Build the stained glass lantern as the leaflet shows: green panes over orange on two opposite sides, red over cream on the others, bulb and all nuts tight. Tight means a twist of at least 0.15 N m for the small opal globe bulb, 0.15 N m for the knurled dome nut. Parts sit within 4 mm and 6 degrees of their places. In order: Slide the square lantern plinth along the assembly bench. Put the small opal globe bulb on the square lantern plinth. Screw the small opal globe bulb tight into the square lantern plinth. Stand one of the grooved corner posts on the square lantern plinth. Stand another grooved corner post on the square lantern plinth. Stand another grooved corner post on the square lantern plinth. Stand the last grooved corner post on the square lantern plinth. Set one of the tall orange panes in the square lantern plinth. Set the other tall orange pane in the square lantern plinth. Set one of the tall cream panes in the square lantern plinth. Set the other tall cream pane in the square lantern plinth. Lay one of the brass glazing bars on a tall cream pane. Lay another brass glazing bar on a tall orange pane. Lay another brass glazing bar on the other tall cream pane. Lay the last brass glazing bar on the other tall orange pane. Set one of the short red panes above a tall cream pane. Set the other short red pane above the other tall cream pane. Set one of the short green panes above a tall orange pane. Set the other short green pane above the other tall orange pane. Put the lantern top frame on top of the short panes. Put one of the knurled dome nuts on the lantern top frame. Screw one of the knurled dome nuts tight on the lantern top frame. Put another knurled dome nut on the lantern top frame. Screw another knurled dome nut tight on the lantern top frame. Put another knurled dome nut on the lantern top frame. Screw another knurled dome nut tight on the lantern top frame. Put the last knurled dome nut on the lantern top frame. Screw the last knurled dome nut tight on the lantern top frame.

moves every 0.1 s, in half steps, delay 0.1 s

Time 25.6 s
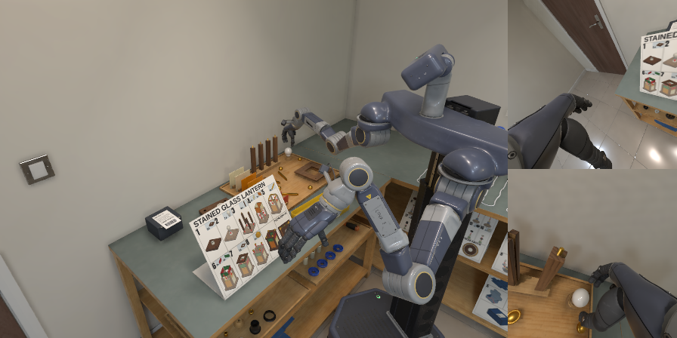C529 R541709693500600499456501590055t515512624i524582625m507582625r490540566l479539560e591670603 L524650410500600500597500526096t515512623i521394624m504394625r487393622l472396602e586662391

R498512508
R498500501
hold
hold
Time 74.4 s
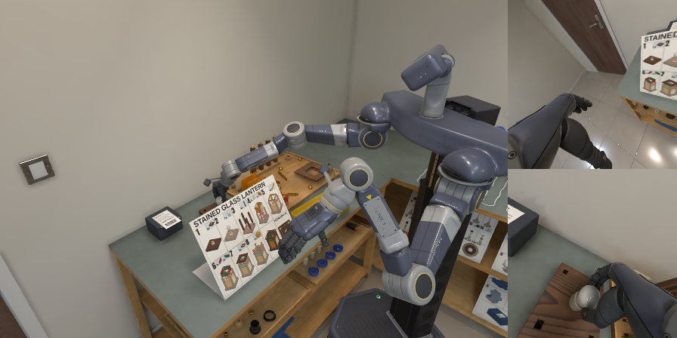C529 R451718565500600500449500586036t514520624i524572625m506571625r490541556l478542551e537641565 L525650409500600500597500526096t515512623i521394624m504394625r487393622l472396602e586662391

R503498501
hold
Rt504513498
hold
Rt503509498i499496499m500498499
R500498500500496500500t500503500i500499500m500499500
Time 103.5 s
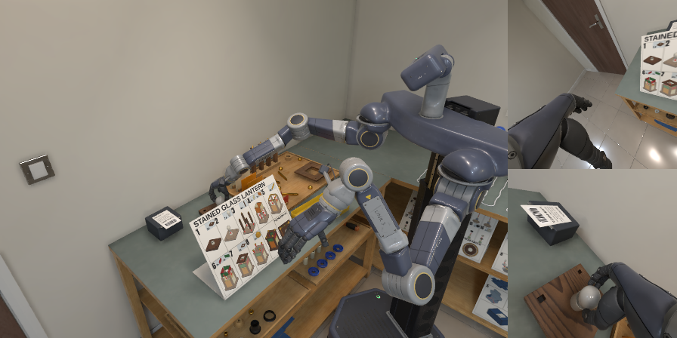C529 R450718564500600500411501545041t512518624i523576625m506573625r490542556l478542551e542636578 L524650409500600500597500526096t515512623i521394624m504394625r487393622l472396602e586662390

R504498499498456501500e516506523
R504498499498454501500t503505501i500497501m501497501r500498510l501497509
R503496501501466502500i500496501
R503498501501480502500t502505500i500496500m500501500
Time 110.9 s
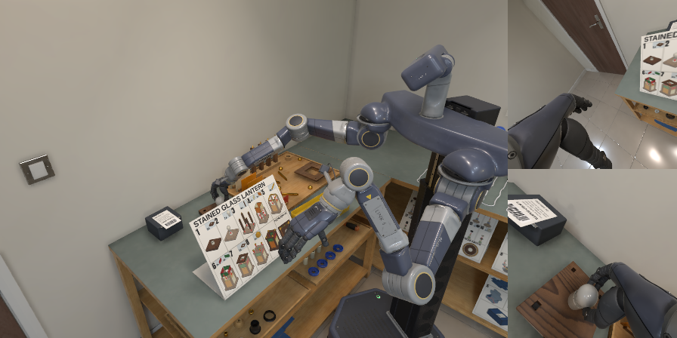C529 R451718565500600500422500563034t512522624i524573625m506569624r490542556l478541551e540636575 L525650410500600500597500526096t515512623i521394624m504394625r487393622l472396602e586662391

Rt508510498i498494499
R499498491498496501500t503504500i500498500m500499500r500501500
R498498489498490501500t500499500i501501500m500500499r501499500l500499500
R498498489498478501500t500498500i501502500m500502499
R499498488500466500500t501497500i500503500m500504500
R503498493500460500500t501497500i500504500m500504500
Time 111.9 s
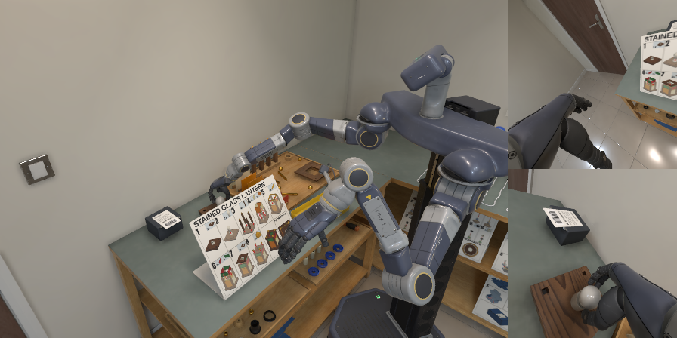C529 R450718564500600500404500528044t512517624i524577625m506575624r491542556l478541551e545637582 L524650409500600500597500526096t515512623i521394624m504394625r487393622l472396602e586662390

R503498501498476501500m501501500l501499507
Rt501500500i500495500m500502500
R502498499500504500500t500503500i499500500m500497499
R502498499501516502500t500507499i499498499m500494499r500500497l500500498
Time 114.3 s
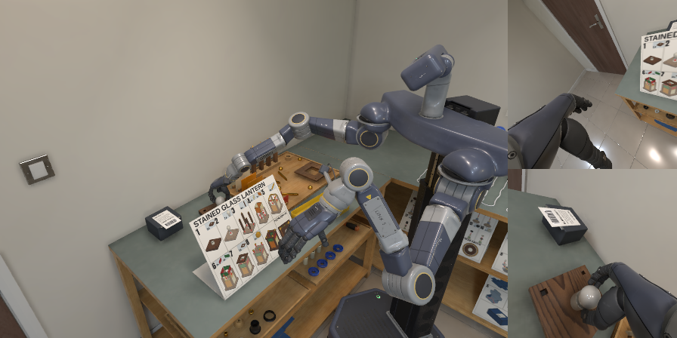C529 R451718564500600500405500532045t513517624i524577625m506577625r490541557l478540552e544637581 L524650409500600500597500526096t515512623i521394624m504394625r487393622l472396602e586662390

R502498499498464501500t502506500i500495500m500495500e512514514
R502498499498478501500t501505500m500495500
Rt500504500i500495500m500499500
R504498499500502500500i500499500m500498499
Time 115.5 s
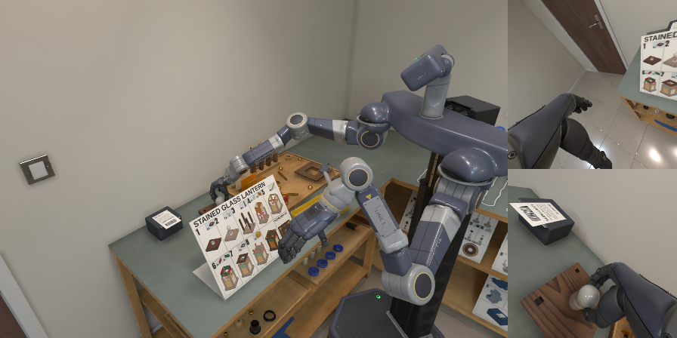C529 R451718565500600500418500557035t510522624i524572625m506571625r490540560l479540555e541635577 L524650410500600500597500526096t515512623i521394624m504394625r487393622l472396602e586662391

Rt509512498m500496499r500501497l500501498
R500498493500504500500
R500498493t510512498i498493499m500498500l500501498
hold
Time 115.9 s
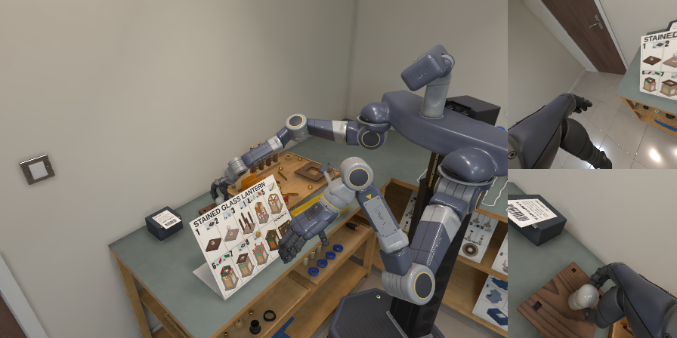C529 R451718565500600501423500564034t510522624i524573625m506570624r490541557l479541553e540636574 L525650410500600500597500526096t515512623i521394624m504394625r487393622l472396602e586662391

R502498499500500500500t511512498r499501499l500501499
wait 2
Rr500502499
Rt508511498r500501499
R497498492498496501500t504505499i500497499m500499500
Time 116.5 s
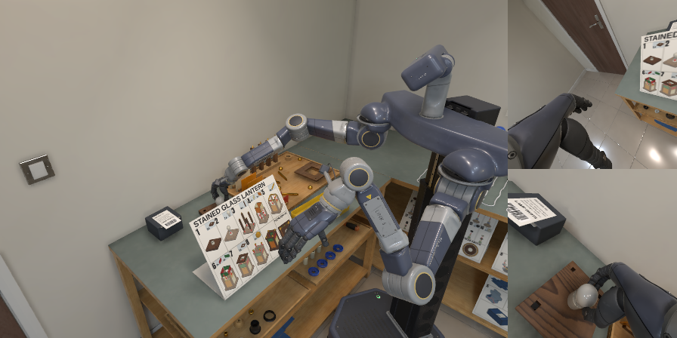C529 R451718566501600501423500564034t513522624i523573626m506569625r490543556l478542551e540636574 L525650410500600500597500526096t515512623i521394624m504394625r487393622l472396602e586662391

R496498488497492502500t500499500i500501500m500501500r500499500
R496498488497480502500t500499500i500502500m500502500
R499498488498466501500t501498500i500503500m500503500
R502498492500450500500t501497500i500504500m500503500
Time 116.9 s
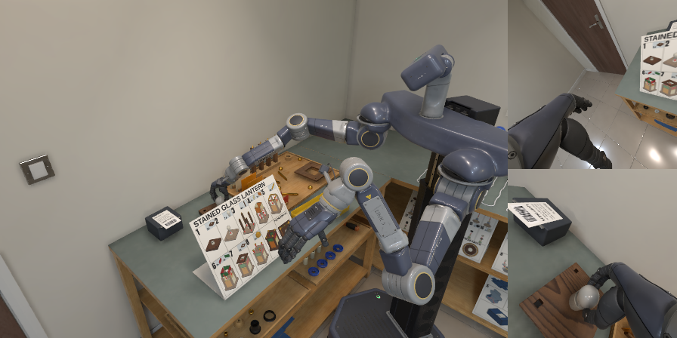C529 R451718565500600500416500555039t511519624i523574626m506572625r490542556l478542551e541636576 L524650410500600500597500526096t515512623i521394624m504394625r487393622l472396602e586662391

R502498496499436498500t502496500m500505500r500499502l500499502e524510535
R504498499499432498500t502497500m500505500r500499506l501498503
R503496501499436503500m500504500r500499506l501498505
R502496503499440503500t502500500m500501500r500499503l500499504
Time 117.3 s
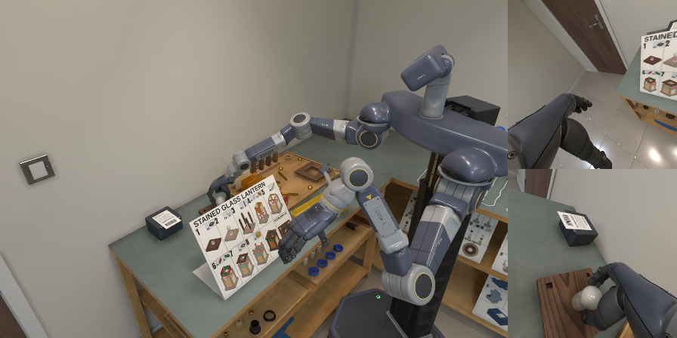C529 R451718563501600500401501511047t513516624i523578626m506578625r490541560l479540554e546638584 L524650409500600500597500526096t515512623i521394624m504394625r487393622l472396602e586662390

R503498501500446500500r500500502
R504500499500450500500t501502500i500498500m500498500r500500504l500500504
R503498498500460500500t500505500i500495500m500490500
R503498501501476502500m500495500
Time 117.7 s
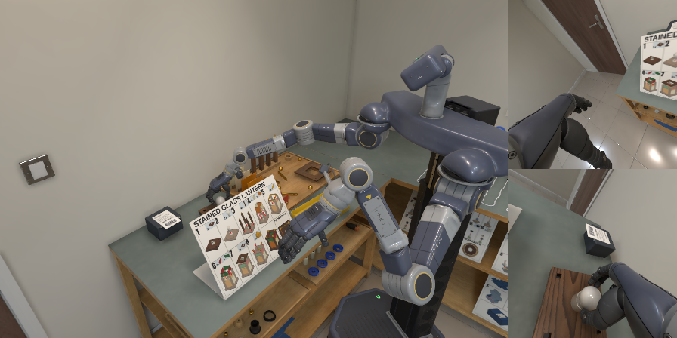C529 R450718564501600499404500472045t515517624i523577626m506577625r490540564l478539558e549647586 L524650409500600500597500526096t515512623i521394624m504394625r487393622l472396602e586662390

Rt500504500i500495500m500495500
R504498499500500500500t500499500i500495500m500501500
R503498498500510500500t500504500i500498500m500496499l501500499
R503498501500520500500t501511498i500496499m500493498r500500497l501500497e497482502
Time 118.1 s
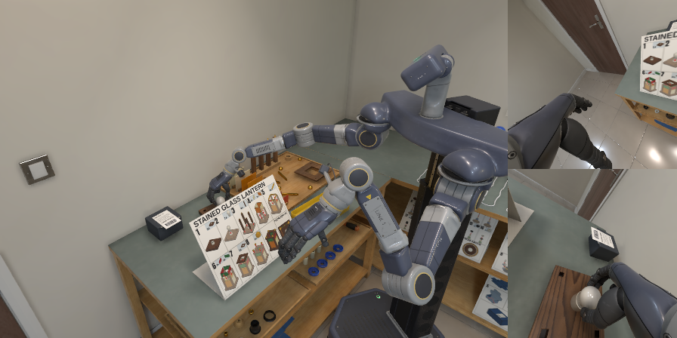C529 R450718564500600499406500467039t515519624i523572626m506574626r490540566l478539560e549649585 L524650409500600500597500526096t515512623i521394624m504394625r487393622l472396602e586662390

R503498501500536500500t501512498i500495498
R503498501500550500500m500493498r500500497
R503498501500558500500t503513498i499494499m500492498r500500497l500500498
R503498498500558500500t505514498i498492499l501500498
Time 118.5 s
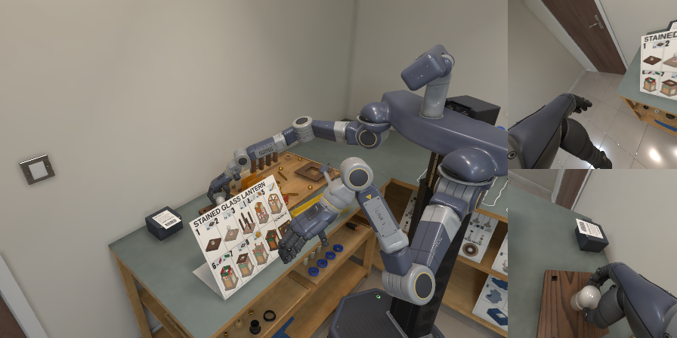C529 R450718564500600499400500496036t512521624i524572625m507572625r490540563l479539557e549643586 L524650410500600500597500526096t515512623i521394624m504394625r487393622l472396602e586662391

R504498495500556500500t507515497m499491497r500500497l501501498e471466469
R504498495500556500500t509515497i498492498r500500497l500501498
R502496496500560500500t511515497l500500498
R503496493500562500500i498491498m500493498r500501497l500500498
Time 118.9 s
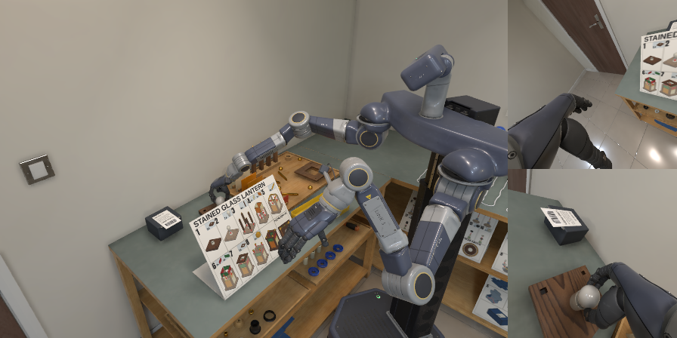C529 R451718565500600499407500538035t509522624i524572625m506571625r490540559l479540554e544636582 L524650410500600500597500526096t515512623i521394624m504394625r487393622l472396602e586662391

R502496496502566499500e467502438
R503498498500570500500
R501498494500564500500t509515497r499501499l500501499
R500498493500550500500
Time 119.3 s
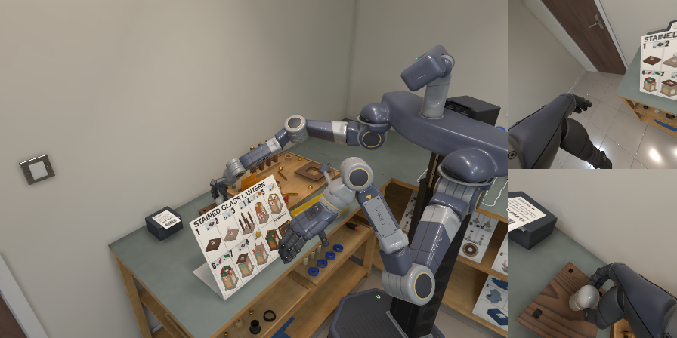C529 R451718565499600500436500577034t510521624i524572625m506569624r490541557l479540552e538636571 L525650410500600500597500526096t515512623i521394624m504394625r487393622l472396602e586662391

R499496491500536500500t513516497m500497499r499501499l500501499
R500498493499522498500
R501498494499512498500
R501498494498504501500t512515497i498490498r500501499
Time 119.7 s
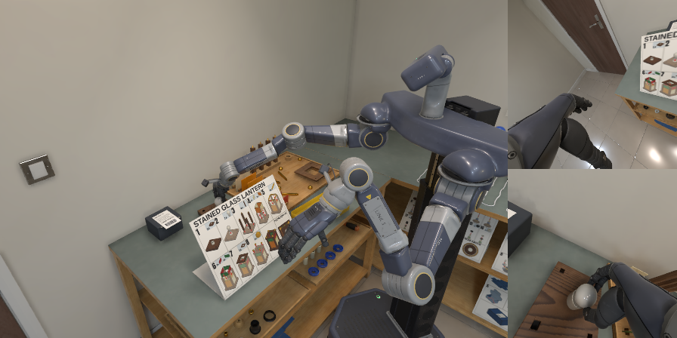C529 R451718565500600500455500589032t511522624i524572625m506567624r490542556l478541551e535640561 L524650409500600500597500526096t515512623i521394624m504394625r487393622l472396602e586662391

hold
hold
hold
R493498490498498501500t507507499i499495499m500499500
R486498487498494501500t501500500i501500500m500500501
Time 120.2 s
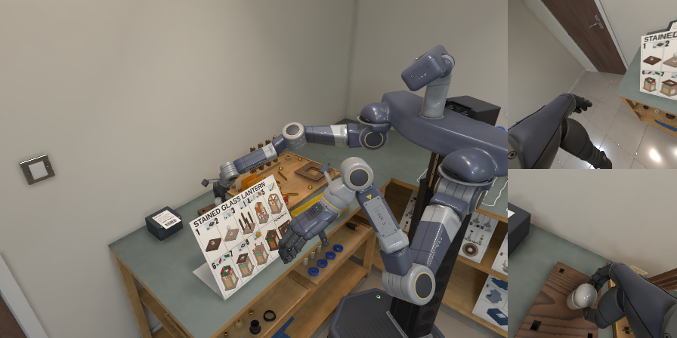C529 R451718565500600500456500590032t511523624i524572625m506567624r490543556l478541551e535640561 L525650410500600500597500526096t515512623i521394624m504394625r487393622l472396602e586662390

R489498488498484501500t501499500i500502500m500502500
R496498491499470498500t500497500i500503500m500503500e505486521
R500498493499444498500t501497500i500504500m500503499e518474554
R502496496498426501500t502495500i500504500m500506500r500499502l500499502
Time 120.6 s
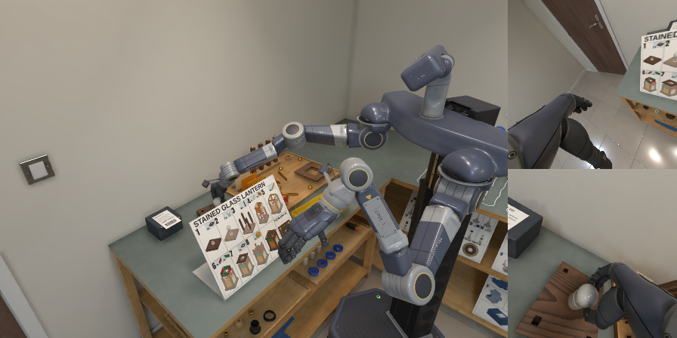C529 R449718563500600500448500585036t510521624i524574625m506569624r490543556l478541551e535639562 L524650409500600500597500526096t515512623i521394624m504394625r487393622l472396602e586662391

R506498498498430501500t503496500i500503500m501506500r500498506l500499504
R503496498498442501500t504505501i500495500m501503501r500498510l501498508
R502498499500460500500t503506501i500495500m500502501
R503500501500478500500i500499500
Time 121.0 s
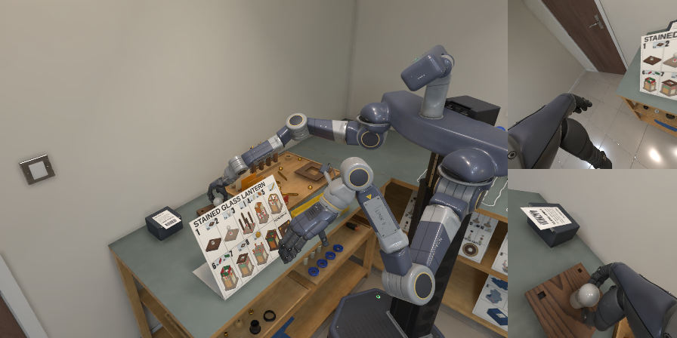C529 R449718563500600500411500546045t514517624i524577626m507577625r490540561l478540556e541636577 L525650410500600500597500526096t515512623i521394624m504394625r487393622l472396602e586662390

R503500498498494501500t500505500i500501500
R504498499498506501500t500506498i500496499m500497499
R504498499500516500500t501511498i499491499m500494499r500500497l500500497e488496482
R503498501500524500500t502515496i499488498m500491498l501500497
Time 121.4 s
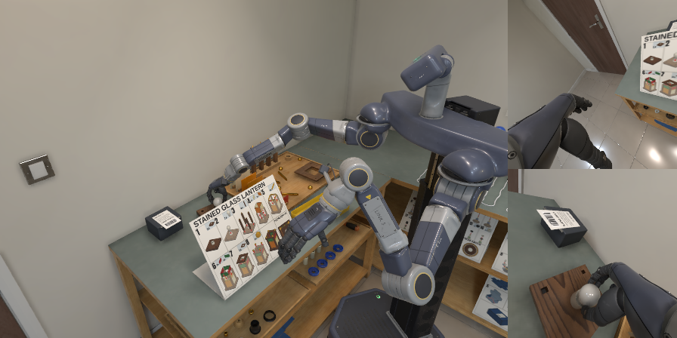C529 R449718563500600499408500539039t515523624i524577626m506577625r490540566l479539559e543637579 L524650409500600500597500526096t515512623i521394624m504394625r487393622l472396602e586662390

R503496501500538500500t502512498i498490499m500494499r500500497
R504496502502552499500t503514497r500500497l501501497
R504496499500558500500t504515496i498490498
R503498498500558500500t505517496i499488498m500494499r500500497e471516430
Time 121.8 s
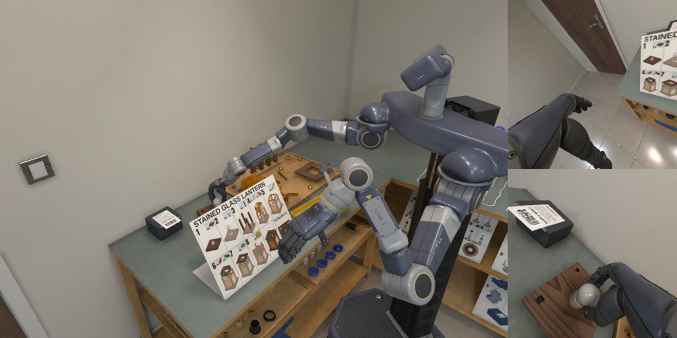C529 R449718563500600500422500563035t513524624i524575626m506573625r490540562l479539556e539636572 L524650410500600500597500526096t515512623i521394624m504394625r487393622l472396602e586662390

R502498499500554500500t507517496r500501497l500500498
R501496497500546500500
R499496496500528500500t511516497i498489498r500501497l500500498
hold
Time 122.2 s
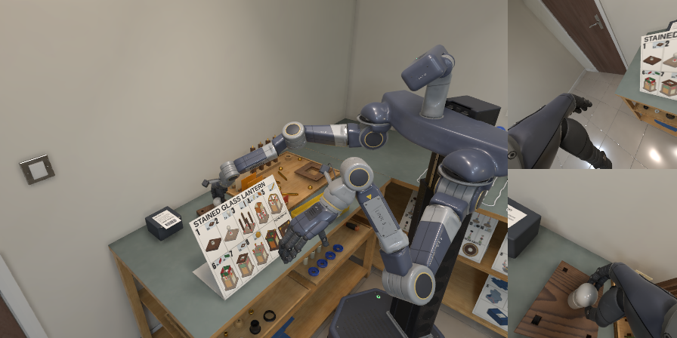C529 R450718563500600499453501588030t509526623i525573625m506570624r490541559l479540553e535640559 L525650410500600500597500526096t515512623i521394624m504394625r487393622l472396602e586662391

Rt514516496r500501498l500501498
hold
Rt511511498i498492499m500499500
Rt504504500i499497500l500500501
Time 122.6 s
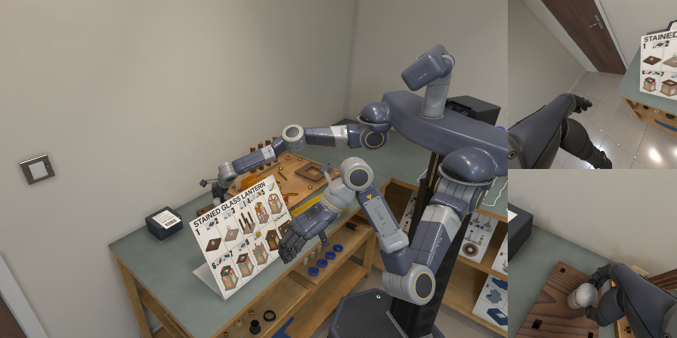C529 R450718563500600500456501590030t508526623i525573626m506570624r490542556l478541551e534641557 L525650410500600500597500526096t515512623i521394624m504394625r487393622l472396602e586662391

R498494497t500499500i500501500m500501500r500499501l500499501
Rt500498500i500502500m500502500
Rt501497500i500503500m500504500
Rt502496500i500504500m500504500
R502492499t505486500i500510499m500513500r500500502l501499502
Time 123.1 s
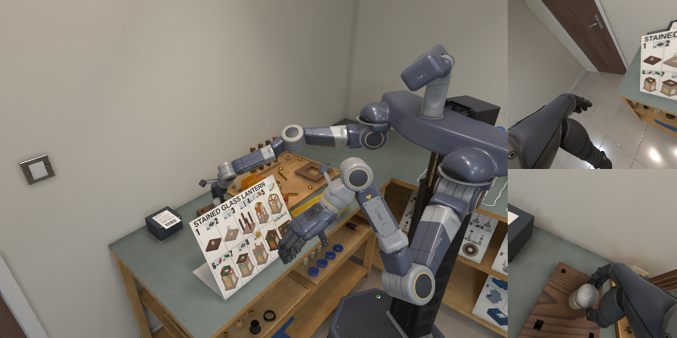C529 R449718563500600499456501590036t507523624i525576626m506572625r490541557l478540552e534641557 L524650409500600500597500526096t515512623i521394624m504394625r487393622l472396602e586662390

R504478499t507486500i500507499r500499506l501499505
R506460501t505491501i499504500m500506501
R507448507t503498500r500500503
R510444515t502508500i499495500m500496500r500500504l500500504
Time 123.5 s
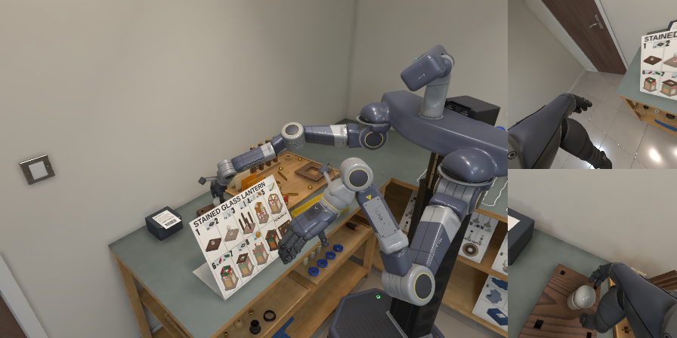C529 R449714563500600499456500590059t513509624i524584625m506584625r490540562l479539556e534638559 L524650409500600500597500526096t515512623i521394624m504394625r487393622l472396602e586662390

R521442537500496500500t501514500i500488500m500488500l500500503e516454547 Le500500500
R533444562500492500500i500488500m500488500e531446573
R545450586500490500500t500502500i500499500m500499500e545448586
R552456600500488500500t501508499i500497499m500497499r500501498l500500498
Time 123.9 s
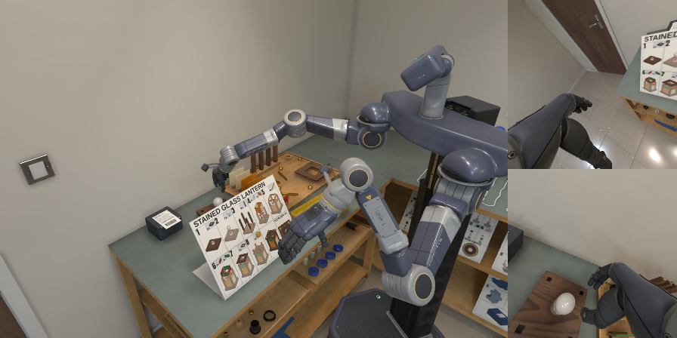C529 R453702571499600500454500589038t515521624i524574626m506574625r490540566l479539560e538627571 L524650409500600500597500526096t515512623i521394624m504394625r487393622l472396602e586662390

R557462607500488500500t500499500i500498500m500499500r499500500l501500500
R555466608499488498500t501505499i500494499m500494499r500500499l500500499
R555468608499486498500t500499500i500498500m500498500r500500501l500500501e570476566
R556472609500486500500t500504500e571476558
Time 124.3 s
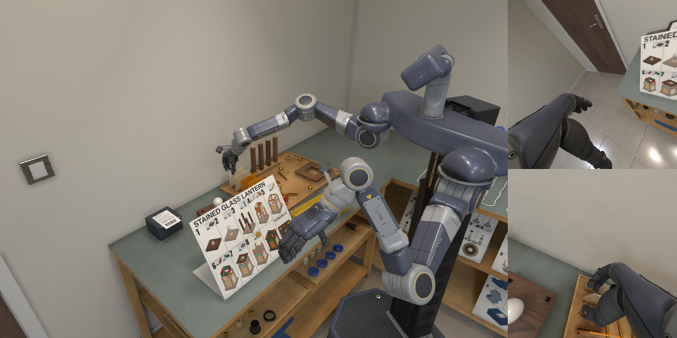C529 R464693594500600500446500584032t515524624i524571625m506571625r490540565l479539559e553619591 L525650410500600500597500526096t515512623i521394624m504394625r487393622l472396602e586662390

R556474609500488500500t500509498i499497499m500497499r500500498l500501498
R558476608500488500500t500501500i500499500m500499500r500500501l501500500
R558478608500488500500t500496501i500501501m500501501r500500501
R555480608500488500500m500502501l500500501e560506531
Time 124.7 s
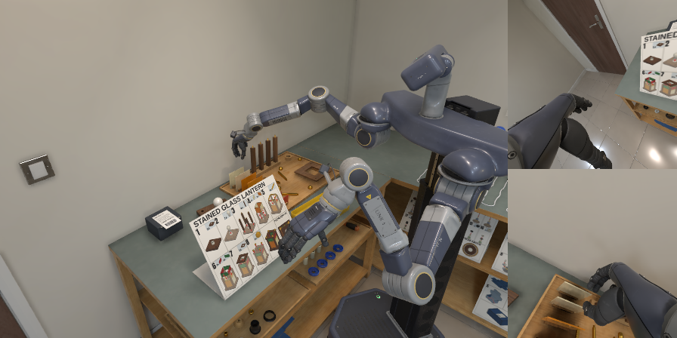C529 R475688619500600500438500578023t515530623i523568624m506568624r490540564l479540558e569615603 L524650410500600500597500526096t515512623i521394624m504394625r487393622l472396602e586662390

R551484598500488500500l500500501e550508524
R545486586501488502500e540512519
R534488564501492502500
R525492543500496500500
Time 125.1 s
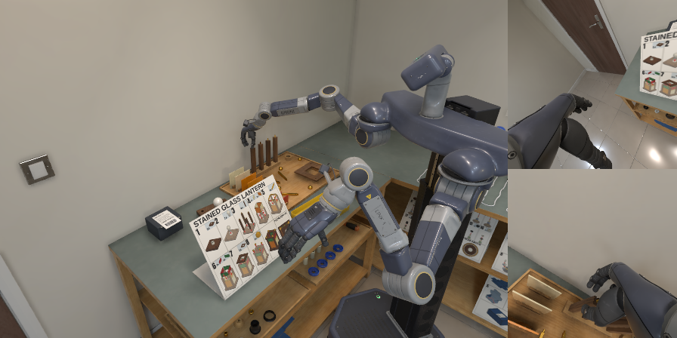C529 R485685639500600499432501573031t515524624i524570626m506570625r490540566l479539560e581617609 L524650410500600500597500526096t515512623i521394624m504394625r487393622l472396602e586662390

R514494520
R506496505
hold
hold
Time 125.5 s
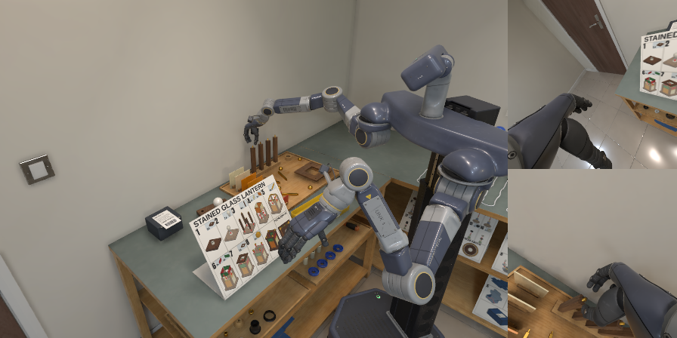C529 R489684648500600499429500571032t515524624i524570626m506570625r490540566l479539560e583619611 L524650410500600500597500526096t515512623i521394624m504394625r487393622l472396602e586662390

hold
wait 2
R504516499500498500500
R506534501
R504544502503498501500
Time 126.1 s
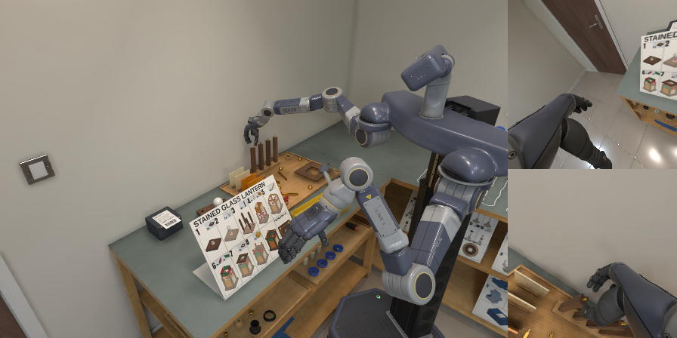C529 R489686648500600499429501570032t515524624i524570626m506570625r490540566l479539560e583620611 L524650410500600500597500526096t515512623i521394624m504394625r487393622l472396602e586662390

R503548501t500505500i500495500m500496500
R503540498t500511500i500488500m500488500
R503526498t500505499i500497499m500498499r500500499l500500499e492508498
R503512498t500502500i500496500m500498500r499500500l500500499e496502498
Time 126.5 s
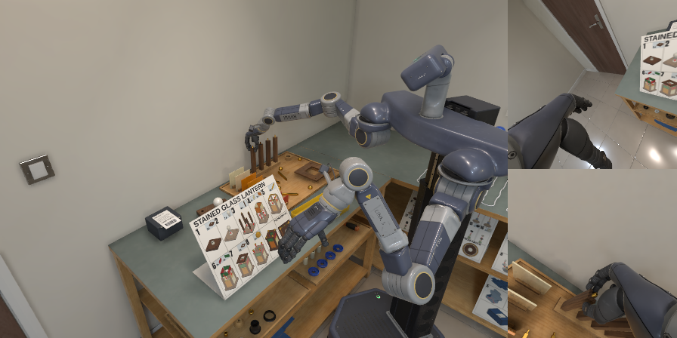C529 R489696648500600500428500570018t515530625i524563626m506563626r490540566l479539560e583625611 L524650410500600500597500526096t515512623i521394624m504394625r487393622l472396602e586662390

Rt500503499i500497499m500498499
Rt500508498i499493499m500494499r500500499l500500499
R502496499t501514496i499491498m500492498r500500497l501500497
Rt501515496i499492498
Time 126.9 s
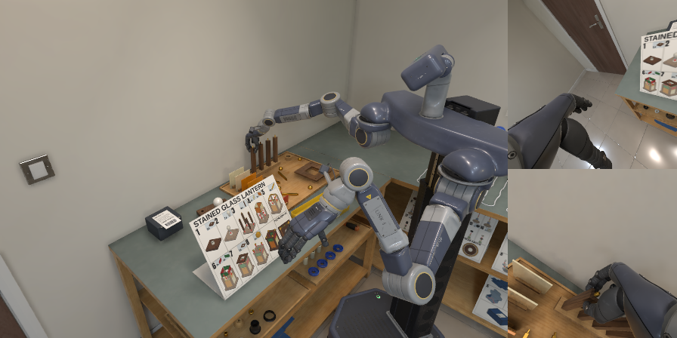C529 R489697648500600501428500570016t515531624i524562626m506562625r490540565l478539559e583625611 L524650410500600500597500526096t515512623i521394624m504394625r487393622l472396602e586662390

Rr500500497
Rr500500497l501501498
Rl501500498
Rm499494497r500500497l500500498
